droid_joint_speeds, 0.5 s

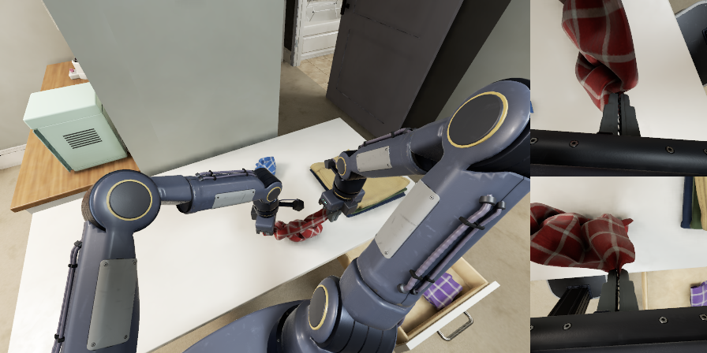R joints 38 10 4 122 -25 39 -14, 304 -388 950, 1 4 -100, -3 -100 -4, 2. L joints -32 74 28 76 -45 58 -48, 375 -212 891, -4 -6 -100, -81 59 0, 2. Torso joints 565. Base. Head -26 49. Camera 43 -36 1577, 59 -29 -75, -44 -90 0

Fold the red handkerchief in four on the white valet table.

[0.02, -0.06, 0.02, -0.19, 0.31, 0.26, 0.04, 1.00, 0.04, -0.36, -0.01, 0.20, 0.20, -0.01, 0.46, 1.00, 0.000, 0.000, 0.000, 0.000, 0.00, 0.00]
